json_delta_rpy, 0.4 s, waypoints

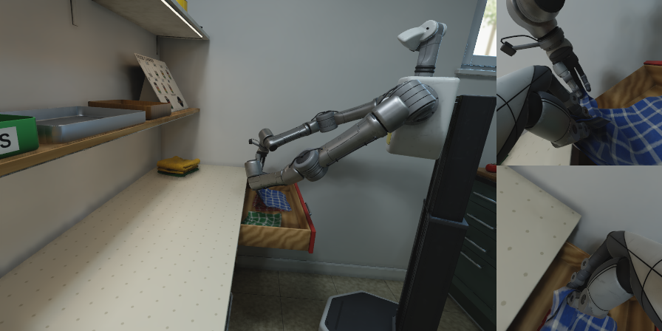R 812 -225 851, 1 20 -98, 43 -88 -17, 0, tips 16 36 134, 25 51 135, 7 53 136, -12 52 131. L 734 -70 852, 20 -52 -83, -31 77 -56, 0, tips 17 -40 135, 26 -52 135, 7 -53 137, -11 -51 131. Base. Camera 141 1264 1313, 43 -87 -26, -89 -46 7

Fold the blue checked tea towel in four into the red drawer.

{"right": {"position": {"x": -21.5, "y": -15.2, "z": -4.7}, "rotation": {"roll": -0.1, "pitch": 1.4, "yaw": -0.5}, "thumb": {"thumb_x": 1.0, "thumb_y": 12.4, "thumb_z": -3.7}, "index": {"index_x": -2.0, "index_y": -6.2, "index_z": -2.9}, "middle": {"middle_x": -1.2, "middle_y": -6.0, "middle_z": -2.3}, "ring": {"ring_x": 0.0, "ring_y": -0.1, "ring_z": 0.0}}, "left": {"position": {"x": -21.4, "y": -14.0, "z": -6.4}, "rotation": {"roll": -0.1, "pitch": 1.2, "yaw": -0.9}, "thumb": {"thumb_x": 2.7, "thumb_y": -22.8, "thumb_z": -8.8}, "index": {"index_x": -4.7, "index_y": 11.8, "index_z": -5.5}, "middle": {"middle_x": -1.3, "middle_y": 8.7, "middle_z": -4.6}, "ring": {"ring_x": 0.0, "ring_y": -0.5, "ring_z": -0.3}}, "base": {"forward": 0.1, "left": 0.0, "turn_left": 0.0}}
